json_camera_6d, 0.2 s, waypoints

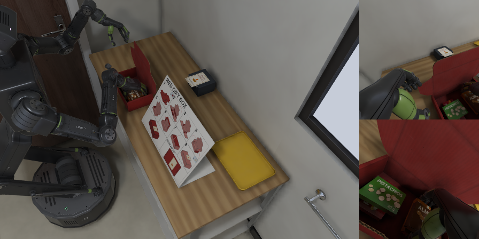R -244 -139 1552, 0 60 80, 88 -38 28, 81, tips 16 -2 125, 21 95 127, 4 93 126, -12 94 122, -28 93 108. L -315 -413 1521, 17 86 48, -89 35 -30, 53, tips 15 -12 124, 21 -80 126, 4 -80 125, -12 -80 121, -26 -82 111. Base. Camera 1188, 3 -61 -79
{"right": {"position": [-0.244, -0.139, 1.552], "rotation": [-0.472, -0.705, 0.529, 0.882, -0.379, 0.281], "gripper": 0.081, "thumb": [0.016, -0.002, 0.125], "index": [0.021, 0.095, 0.127], "middle": [0.004, 0.093, 0.126], "ring": [-0.012, 0.094, 0.122], "little": [-0.028, 0.093, 0.108]}, "left": {"position": [-0.315, -0.413, 1.521], "rotation": [0.424, 0.373, -0.825, -0.889, 0.346, -0.301], "gripper": 0.053, "thumb": [0.015, -0.012, 0.124], "index": [0.021, -0.080, 0.126], "middle": [0.004, -0.080, 0.125], "ring": [-0.012, -0.080, 0.121], "little": [-0.026, -0.082, 0.111]}, "base": [0.000, 0.000, 0.000]}

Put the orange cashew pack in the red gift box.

{"right": {"position": [-0.244, -0.131, 1.563], "rotation": [-0.472, -0.706, 0.529, 0.882, -0.379, 0.281], "gripper": 0.066, "thumb": [0.014, 0.009, 0.126], "index": [0.021, 0.093, 0.127], "middle": [0.004, 0.087, 0.125], "ring": [-0.012, 0.090, 0.122], "little": [-0.027, 0.094, 0.108]}, "left": {"position": [-0.315, -0.413, 1.521], "rotation": [0.424, 0.373, -0.825, -0.889, 0.346, -0.300], "gripper": 0.048, "thumb": [0.015, -0.015, 0.124], "index": [0.021, -0.077, 0.126], "middle": [0.004, -0.078, 0.125], "ring": [-0.012, -0.079, 0.122], "little": [-0.027, -0.081, 0.109]}, "base": [0.000, 0.000, 0.000]}
